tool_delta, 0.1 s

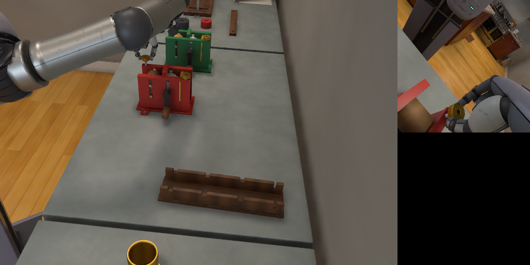R -141 567 1038, 0 100 0, -100 0 5, 11, tips 13 22 104, 13 55 105, 6 38 53, -8 36 47. Base. Camera 1515, 2 64 77, 100 -4 0

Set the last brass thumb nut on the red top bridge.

R500500507500500500489t501514496i502487496m500500500r500500500 B500500500
